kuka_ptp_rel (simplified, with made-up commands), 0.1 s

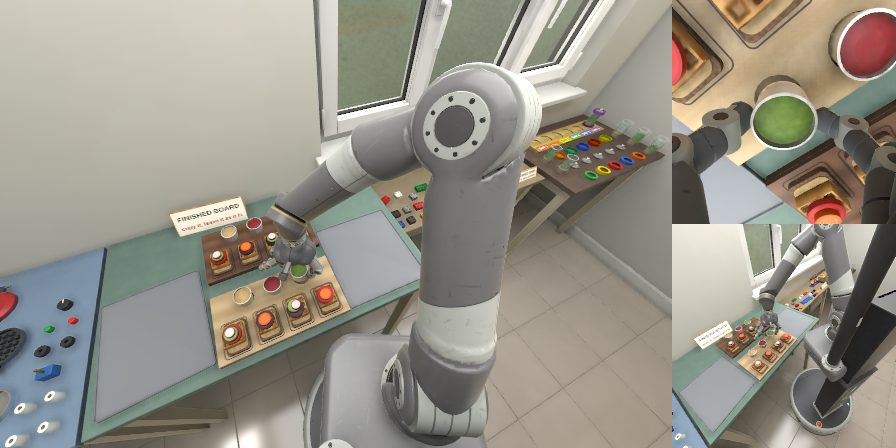R joints 1 27 48 127 -43 41 -16, 376 290 72, 1 5 -100, 25 97 5, 49, tips 0 -37 176, 30 111 168, 0 35 178, -30 103 172. Torso joints 766. Base. Camera 15 160 778, 61 2 -79, 4 -100 0

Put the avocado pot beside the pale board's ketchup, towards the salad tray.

PTP_REL {A1 -0.83, A2 0.71, A3 -0.99, A4 0.10, A5 -0.74, A6 -0.87, A7 1.00}
GRIP(34.2)
SET_middle({middle_x 0.0, middle_y 1.4, middle_z 0.7})
